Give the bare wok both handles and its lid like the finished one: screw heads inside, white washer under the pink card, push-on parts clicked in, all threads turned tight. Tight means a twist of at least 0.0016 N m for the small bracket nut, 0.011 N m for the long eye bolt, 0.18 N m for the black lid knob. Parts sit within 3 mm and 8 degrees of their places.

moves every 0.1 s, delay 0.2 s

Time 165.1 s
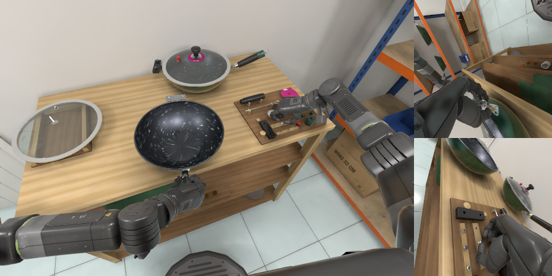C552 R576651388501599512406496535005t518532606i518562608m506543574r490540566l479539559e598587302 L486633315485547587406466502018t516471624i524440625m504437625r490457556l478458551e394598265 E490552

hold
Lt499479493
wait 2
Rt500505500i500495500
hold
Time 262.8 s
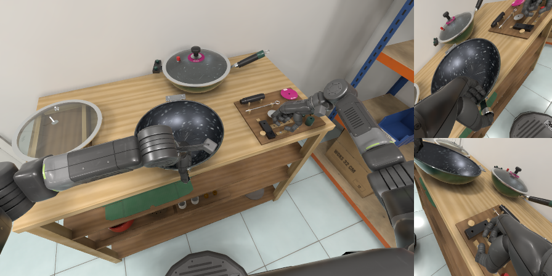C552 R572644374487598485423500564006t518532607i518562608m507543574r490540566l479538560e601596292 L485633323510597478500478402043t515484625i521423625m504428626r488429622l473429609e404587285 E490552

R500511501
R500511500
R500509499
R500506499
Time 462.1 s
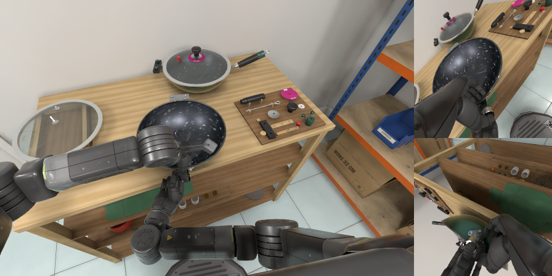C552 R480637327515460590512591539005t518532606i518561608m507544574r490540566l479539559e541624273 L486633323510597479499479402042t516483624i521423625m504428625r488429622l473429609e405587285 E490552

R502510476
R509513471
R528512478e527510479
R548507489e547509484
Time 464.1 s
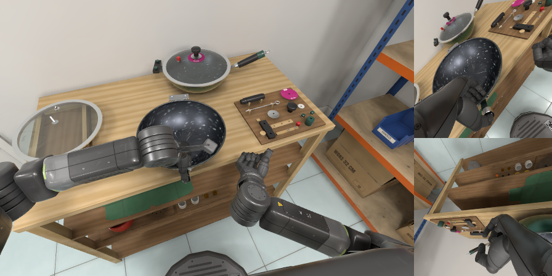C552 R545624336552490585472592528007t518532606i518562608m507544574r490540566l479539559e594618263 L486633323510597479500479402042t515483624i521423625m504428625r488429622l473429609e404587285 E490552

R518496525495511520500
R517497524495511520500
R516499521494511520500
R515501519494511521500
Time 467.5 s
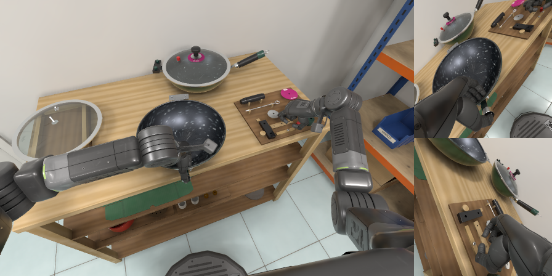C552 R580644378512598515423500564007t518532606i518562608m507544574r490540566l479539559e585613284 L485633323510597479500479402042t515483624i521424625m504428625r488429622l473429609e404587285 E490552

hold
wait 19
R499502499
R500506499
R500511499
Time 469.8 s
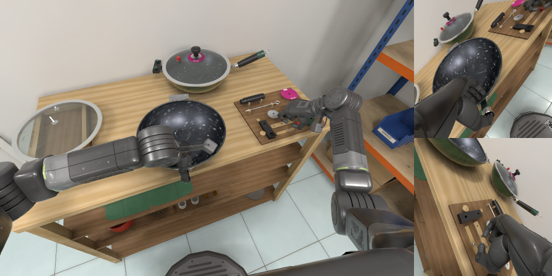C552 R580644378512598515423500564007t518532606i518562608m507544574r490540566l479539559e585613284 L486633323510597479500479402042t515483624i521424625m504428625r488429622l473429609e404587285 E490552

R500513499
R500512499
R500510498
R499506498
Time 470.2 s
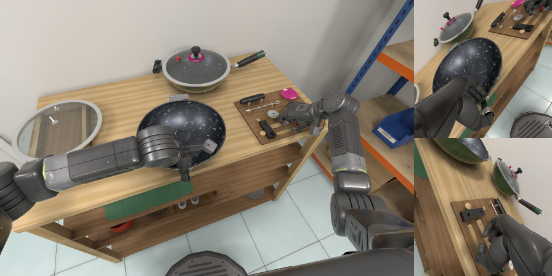C552 R581648378512598515423500564007t518532606i518562608m507544574r490540566l479539559e584614283 L486633323510597479500479402042t515483624i521424625m504428625r488429622l473429609e404587285 E490552

R499503499
hold
hold
hold
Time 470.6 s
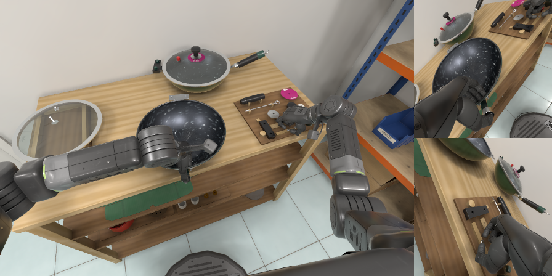C552 R581652378512598515423500564007t518532606i518562608m507544574r490540566l479539559e584614283 L485633323510597479500479402042t515483624i521424625m504428625r488429622l473429609e404587285 E490552

hold
hold
Rt500502500i500498500
Rt500505500i500495500
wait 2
Ri500500499
Rt500501500
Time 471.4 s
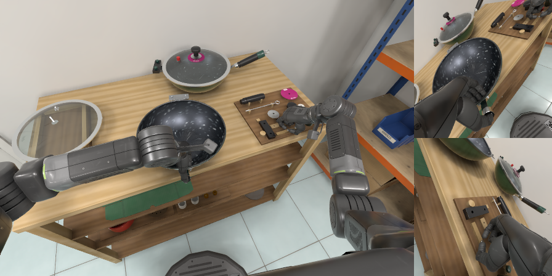C552 R581652378512598515423500564001t518535606i518559609m507544574r490540566l479539559e584614283 L485633323510597479500479402042t515483624i521424625m504428625r488429622l473429609e404587285 E490552

Rt500502500
Rt500502500
Rt500502500
Rt500503500
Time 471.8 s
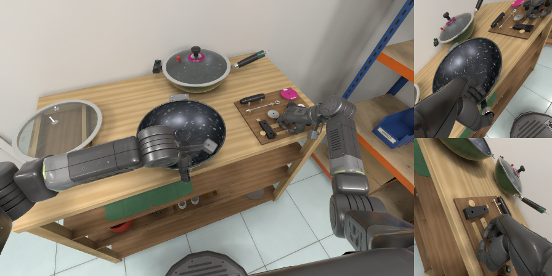C552 R581652378512598515423500564000t518537606i518560608m507544574r490540566l479539559e584614283 L486633323510597479500479402042t515483624i521424625m504428625r488429622l473429609e404587285 E490552

Rt500503500
Rt500503500
Rt500499500
R499499499t500500498i500497498m500500498r500500498l500500499
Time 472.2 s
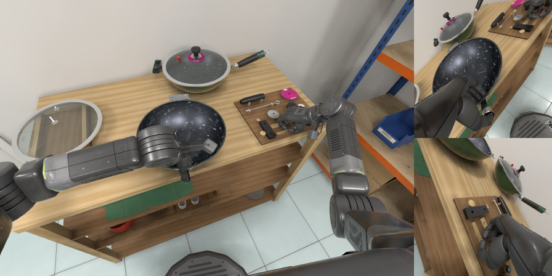C552 R581652378512598515423500564000t518541606i518560608m507544574r490540566l479539559e584614283 L486633323510597479500479402042t515483624i521424625m504428625r488429622l473429609e404587285 E490552

R499500499m500500497r500500497l500500497
Rt500501499i500497499m500500497
Rm500500497r500500497l501500497
R500500499m500500497l500501498
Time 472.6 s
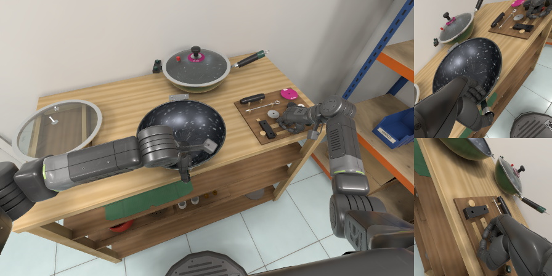C552 R581652378512598515423500564000t517540605i518560607m507544573r491540564l479539558e584614283 L486633323510597479500479402042t515483624i521424625m504428625r488429622l473429609e404587285 E490552

Rr499501498
Rm500500498l500501499
R499499498t501502499i501497498m500500498r500501498l500500499
Ri501496498m500500497r500501498l500500498
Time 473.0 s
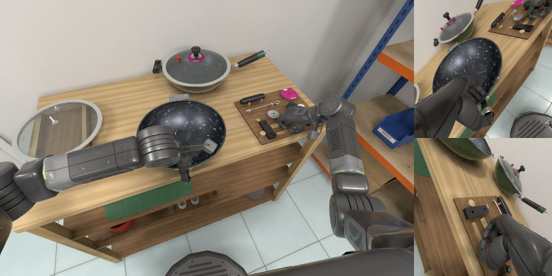C552 R581652378512598515423500564000t517540605i518559608m507544569r490540561l478540555e584614283 L486633323510597479499479402042t515483624i521424625m504428625r488429622l473429609e404587285 E490552

Rr500501498
R499500499r500501498
Rm500500499l501501499
hold
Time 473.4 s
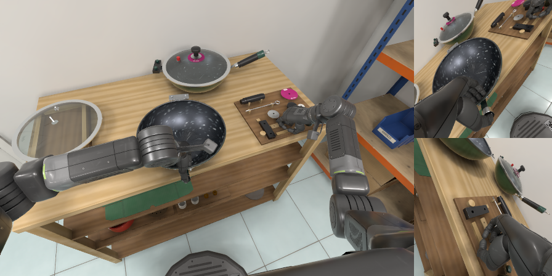C552 R581652378512598515423500564000t518540605i518560608m507544566r490542559l478540553e584614283 L486633323510597479499479402042t515483624i521424625m504428625r488429622l473429609e404587285 E490552

R499499498
hold
hold
R500500499
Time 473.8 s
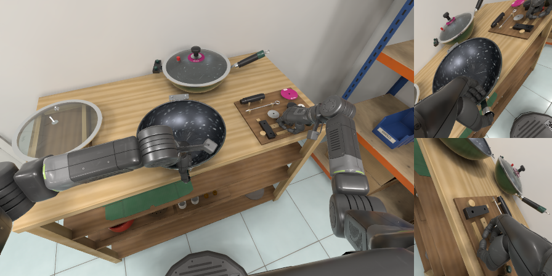C552 R581652378512598515423500564000t518540605i518560608m507544565r490542558l479541552e584614283 L486633323510597479499479402042t515483624i521424625m504428625r488429622l473429609e404587285 E490552

hold
hold
hold
hold
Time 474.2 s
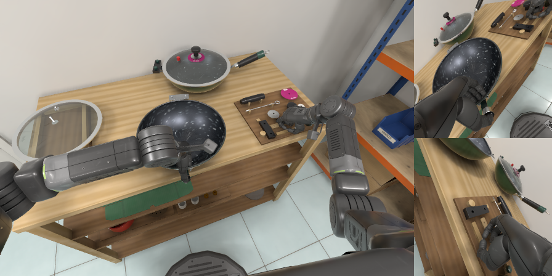C552 R581652378512598515423500564000t518540605i518560608m507544565r490542558l479541552e584614283 L486633323510597479499479402042t515483624i521424625m504428625r488429622l473429609e404587285 E490552

hold
R499498499
R499496498t499501500
R499494498i500497498
R500491499t500501500m500500501r500500501l500499501
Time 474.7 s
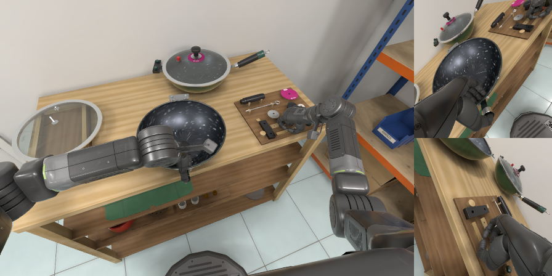C552 R581652378512598515423500564000t518540605i518559608m507544565r490542558l479541552e584614283 L486633323510597479499479402042t515483624i521424625m504428625r488429622l473429609e404587285 E490552

R500488499i500498500
R499486499i500499500m500500502r500499502l500499502
R499485499
R499483500m500500502
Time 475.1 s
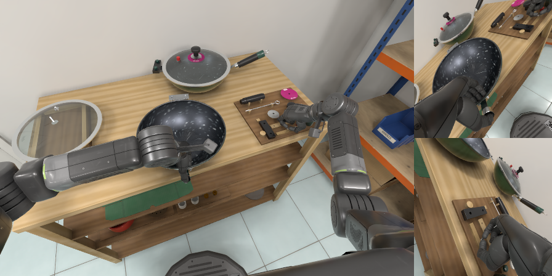C552 R581649378512598515423500564000t518540606i518558607m507544566r490542559l479540553e584614283 L485633323510597479500479402042t515483624i521424625m504428625r488429622l473429609e404587285 E490552

R499485500
R499489499
R499494498
R500496499
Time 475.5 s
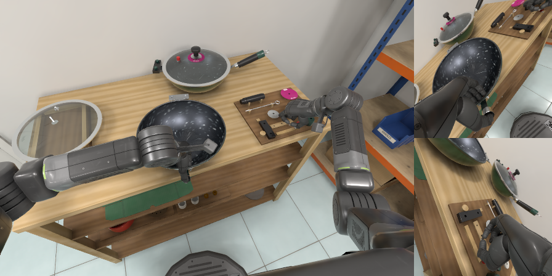C552 R581644378512598515423500564000t518540606i518558607m507544568r490541560l478540554e585613284 L485633323510597479500479402042t515483624i521424625m504428625r488429622l473429609e404587285 E490552

hold
hold
hold
hold
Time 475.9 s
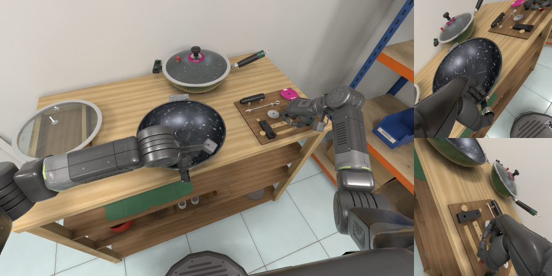C552 R581643378512598515423500564000t518540606i518558607m507544568r490541560l478540554e586613284 L486633323510597479500479402042t515483624i521424625m504428625r488429622l473429609e404587285 E490552

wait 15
Rt500502499
hold
hold
hold
hold
hold
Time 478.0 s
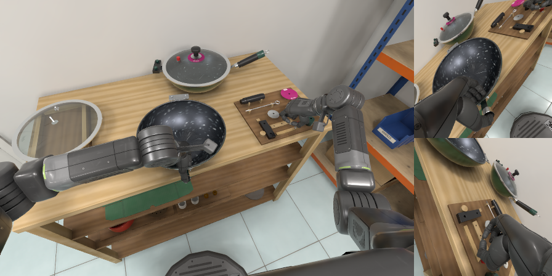C552 R581643378512598515423500564000t517540606i518559607m507544568r490541560l478540554e586613284 L486633323510597479500479402042t515483624i521424625m504428625r488429622l473429609e404587285 E490552

hold
hold
hold
hold
hold
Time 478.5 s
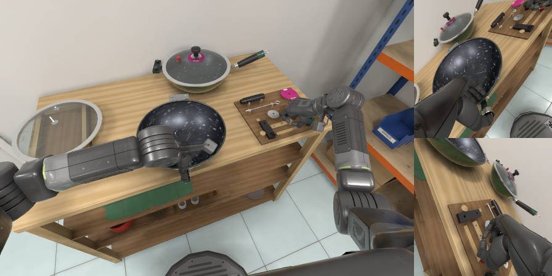C552 R581643378512598515423500564000t518540606i518559607m507544568r490541560l478540554e586613284 L486633323510597479500479402042t515483624i521424625m504428625r488429622l473429609e404587285 E490552

hold
hold
hold
hold
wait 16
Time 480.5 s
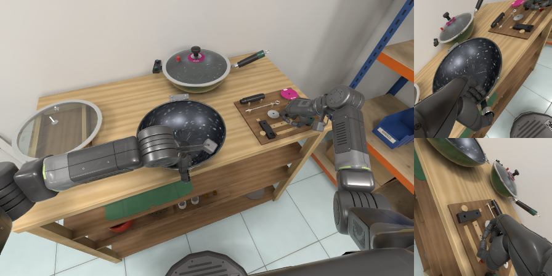C552 R581643378512598515423500564000t518540606i518559607m507544568r490541560l478540554e586613284 L486633323510597479499479402042t515483624i521424625m504428625r488429622l473429609e404587285 E490552

hold
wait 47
Re511496497
Re523491495
Re529487494
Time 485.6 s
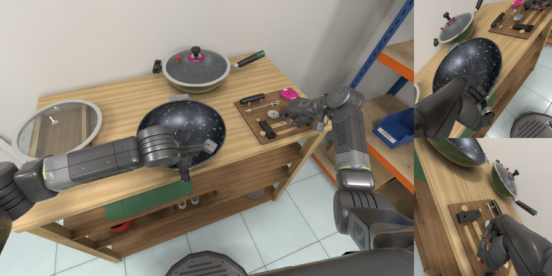C552 R581643378512598515423500564000t517540606i518559607m507544568r490541560l478540554e586613284 L485633323510597479499479402042t515483624i521424625m504428625r488429622l473429609e404587285 E490552

R499499499e529484495
Re528482496
R499498499e526481497
Re524480499
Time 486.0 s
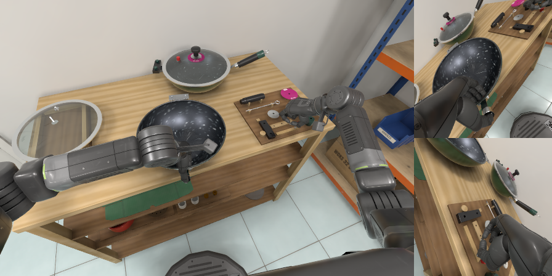C552 R581643378512598515423500564000t517540606i518559607m507544568r490541560l478540554e596608282 L485633323510597479500479402042t515483624i521424625m504428625r488429622l473429609e404587285 E490552

Re522479500
R499497499e519480500
R499491499e512486501
R499485498501500500500
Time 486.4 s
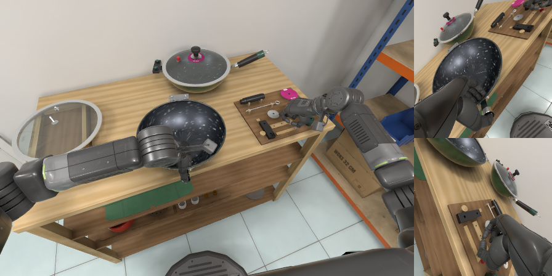C552 R581643378512598515423500564000t517540606i518559607m507544568r490541560l478540554e606599282 L485633323510597479499479402042t515483624i521424625m504428625r488429622l473429609e404587285 E490552

R497480495502498498500
R495479492504496494500
R492484487507493490500
R490491483509491487500
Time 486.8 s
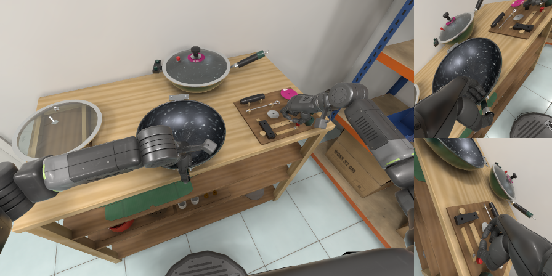C552 R580635377516597518421501562000t517540606i518559607m507544568r490541560l478540554e612594281 L485633323510597479499479402042t515483624i521424625m504428625r488429622l473429609e404587285 E490552

R489494482510490485500
R489494482511489485500
R489494482511489486500
R490494482511490486500
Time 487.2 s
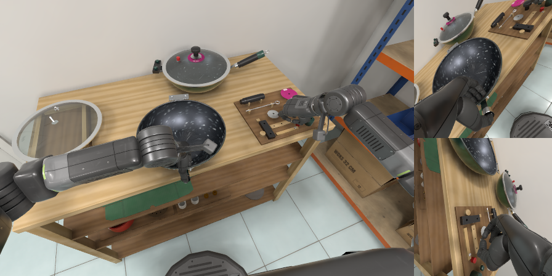C552 R577633371529590532415509552000t517540606i518559607m507544568r490541560l478540554e615592276 L485633323510597479499479402042t515483624i521424625m504428625r488429622l473429609e404587285 E490552

R490494483510490485500
R490494483510490485500
R490495482510490485500
R490495482510490485500
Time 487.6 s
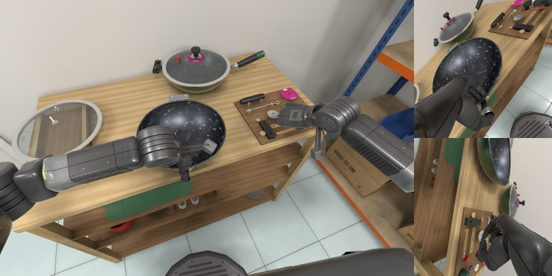C552 R573630365541576551411520541000t517540606i518559607m507544568r490541560l478540554e620590270 L485633323510597479499479402042t515483624i521424625m504428625r488429622l473429609e404587285 E490552

R490495483510490485500
R491495483511490485500
R490495482511490486500
R491495483510490486500
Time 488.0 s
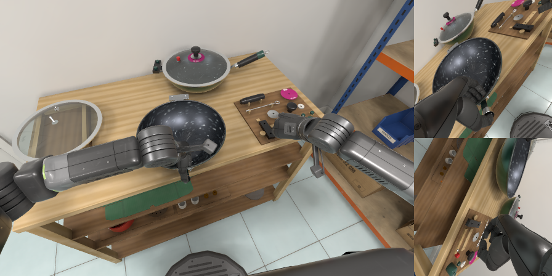C552 R570627359547557567412534532000t517540606i518559607m507544568r490541560l478540554e622589266 L485633323510597479499479402042t515483624i521424625m504428625r488429622l473429609e404587285 E490552

R491496483510490485500
R491496483511490485500
R491496483511489485500
R491497482510489485500
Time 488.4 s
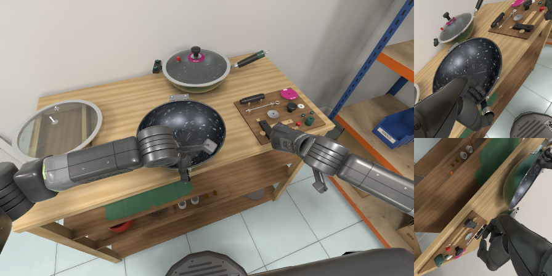C552 R566625352545536581416548526000t517540606i518559607m507544568r490541560l478540554e624589261 L485633323510597479499479402042t515483624i521424625m504428625r488429622l473429609e404587285 E490552

R490498481510490485500
R489499480511490485500
R489501479511490485500
R489502478511490485500
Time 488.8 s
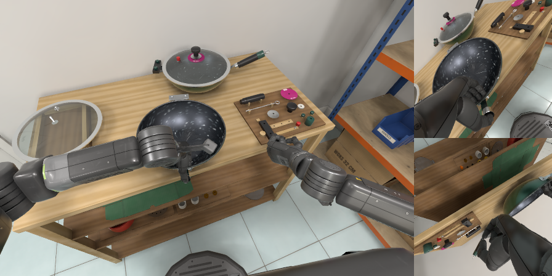C552 R562623345537514592424561522000t517540606i518559607m507544568r490541560l478540554e625589256 L485633323510597479500479402042t515483624i521424625m504428625r488429622l473429609e404587285 E490552

R488503477511490485500
R488503477510490485500
R488502477510490486500
R488502477511490485500
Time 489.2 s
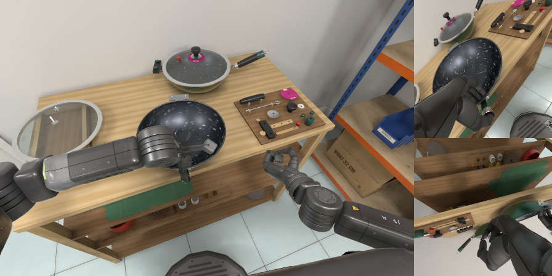C552 R557624336524493597435573522000t517540606i518559607m507544568r490541560l478540554e625590249 L485633323510597479500479402042t515483624i521424625m504428625r488429622l473429609e404587285 E490552

R488503478511490485500
R488503478511490485500
R488503478511489485500
R485504479510490486500
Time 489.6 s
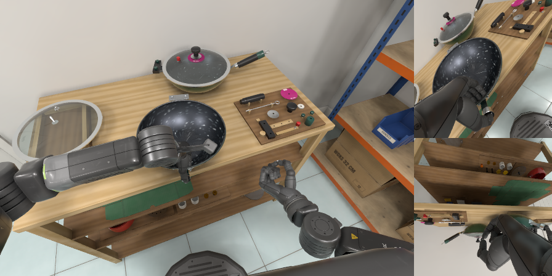C552 R552624326506474597449582525000t517540606i518559607m507544568r490541560l478540554e625591244 L485633323510597479500479402042t515483624i521424625m504428625r488429622l473429609e404587285 E490552

R477509480509491487500
R469514483508493489500
R463518488505495493500
R461521493
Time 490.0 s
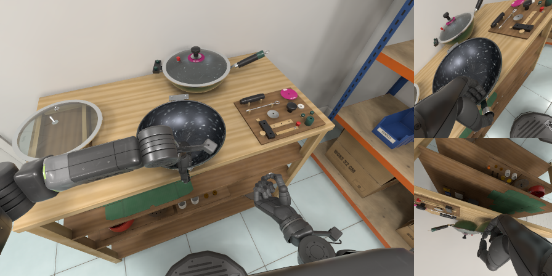C552 R543627317487462592462587531000t517540606i518559607m507544568r490541560l478540554e623593239 L485633323510597479500479402042t515483624i521424625m504428625r488429622l473429609e404587285 E490552

R460522497501499499500
R459522498
R458520498
R458517499499500500500
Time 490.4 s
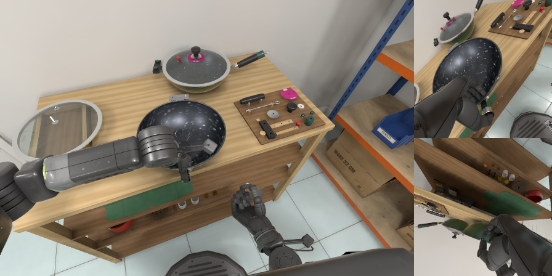C552 R527636314482459589465587533000t517540606i518559607m507544568r490541560l478540554e611608234 L485633323510597479500479402042t515483624i521424625m504428625r488429622l473429609e404587286 E490552

R457512501
R455507502
R456502503
R458498505
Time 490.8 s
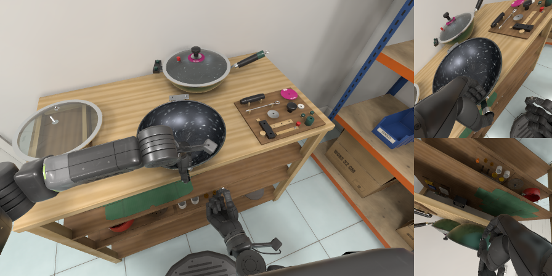C552 R509642314482459589465587533000t517540606i518559607m507544568r490541560l478540554e594620233 L486633323510597479499479402042t515483624i521424625m504428625r488429622l473429609e404587286 E490552

R462495507
R469493509
R481492514
R491492518
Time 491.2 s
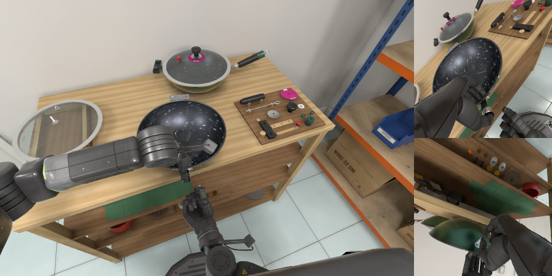C552 R493642316482459590465588533000t517540606i518559607m507544568r490541560l478540554e578626234 L486633323510597479499479402042t515483624i521424625m504428625r488429622l473429609e405587286 E490552

R498494515
R499495511
R499496507
hold
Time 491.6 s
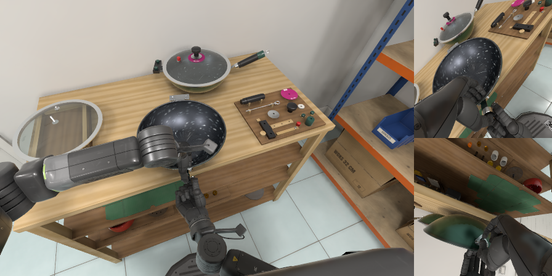C552 R489639322482459590465588533000t517540606i518559607m507544568r490541560l478540554e572628238 L486633323510597479499479402042t515483624i521424625m504428625r488429622l473429609e405587286 E490552

R500499502
hold
hold
hold
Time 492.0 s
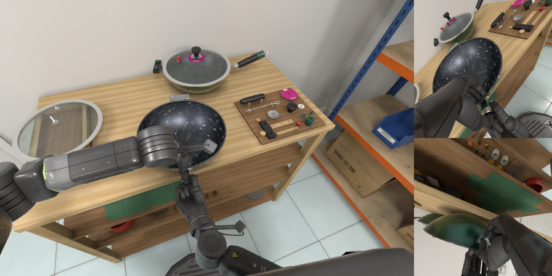C552 R488638324482459590465588533000t517540606i518559607m507544568r490541560l478540554e572629239 L486633323510597479499479402042t515483624i521424625m504428625r488429622l473429609e405587286 E490552

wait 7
R501500501
hold
hold
hold
R500500500
hold
hold
hold
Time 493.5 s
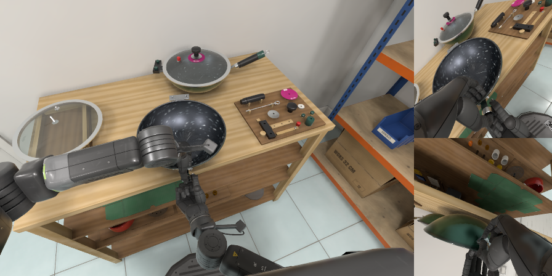C552 R489638324482459590465588533000t517540606i518559607m507544568r490541560l478540554e572629239 L486633323510597479499479402042t515483624i521424625m504428625r488429622l473429609e405587286 E490552

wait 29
R500499501
R499499502
R498498502
R498498502
hold
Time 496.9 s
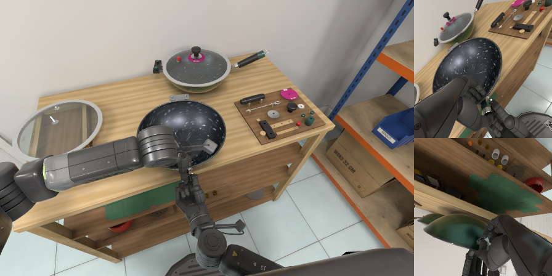C552 R488638325482459590465588533000t517540606i518559607m507544568r490541560l478540554e572629239 L486633323510597479499479402042t515483624i521424625m504428625r488429622l473429609e405587286 E490552

R500499502
R500498502
R499498502
hold
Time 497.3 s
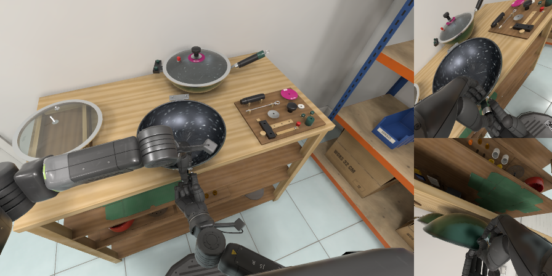C552 R488638325482459590465588533000t517540606i518559607m507544568r490541560l478540554e571629240 L486633323510597479499479402042t515483624i521424625m504428625r488429622l473429609e405587286 E490552

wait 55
R500499501
hold
R500498502t501502499i500499500
hold
R500499502
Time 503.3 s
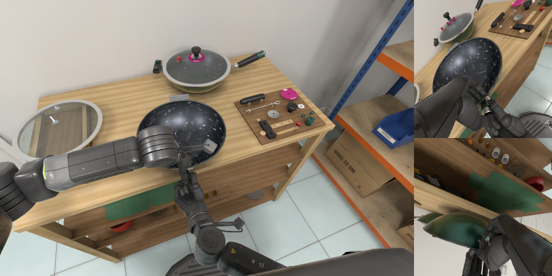C552 R488637326482459590465588533000t517540606i518559607m507544568r490541560l478540554e571629240 L486633323510597479499479402042t515483624i521424625m504428625r488429622l473429609e405587286 E490552

hold
hold
hold
hold
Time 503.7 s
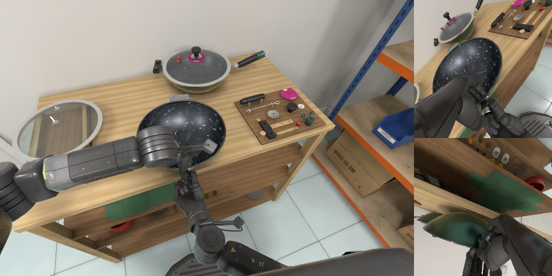C552 R488637326482459590465588533000t518540606i518559608m507544568r490541560l478540554e570629241 L486633323510597479499479402042t515483624i521424625m504428625r488429622l473429609e405587286 E490552

hold
hold
hold
hold
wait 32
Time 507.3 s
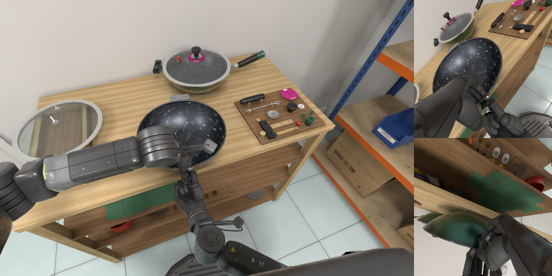C552 R488637326482459590465588533000t518540606i518559608m507544568r490541560l478540554e570629241 L486633323511597479499479402042t515483624i521424625m504428625r488429622l473429609e405587286 E490552

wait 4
R500500500
R500500499
hold
Rt499501499i500498499
hold
hold
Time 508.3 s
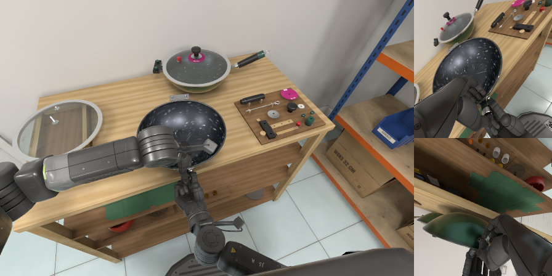C552 R488637326482459590465588533000t518540606i518559608m507544568r490541560l478540554e570629240 L486633323510597479499479402042t515483624i521424625m504428625r488429622l473429609e405587286 E490552

hold
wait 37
Rt500501500i500499499
Rt500501500i500499500
Rt500499500i500501500
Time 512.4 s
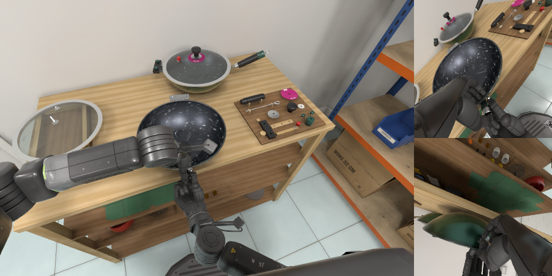C552 R488637326482459590465588533000t517540606i518559608m507544568r490541560l478540554e571629240 L486633323510597479499479402042t515483624i521424625m504428625r488429622l473429609e405587286 E490552

Rt500498500i500502500
Rt500497500i500503500
Ri500501500
Rt500496500m500500502r500500502l500500502
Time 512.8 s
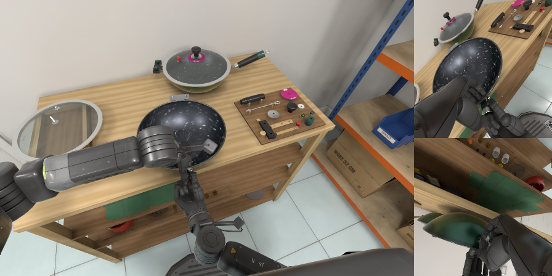C552 R488637326482459590465588533000t517539606i518560608m507544568r490541560l478540554e571629240 L486633323510597479499479402042t515483624i521424625m504428625r488429622l473429609e405587286 E490552

Rm500500504r500499504l501499503
R500499501500498499500m500500505r500499504
R500499502501496498500r500499503l500499502
R501500502501494497500t500499501m499500502r500500502l500500502
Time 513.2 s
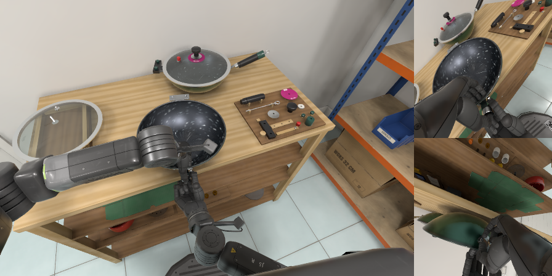C552 R488637326482459590465588533003t517535606i518561608m507544571r490540563l479539557e570629240 L486633323510597479499479402042t515483624i521424625m504428625r488429622l473429609e405587285 E490552

R501500503501493497500
R500500503501492497500
R500499503501492497500
R500499502501494497500r500500501
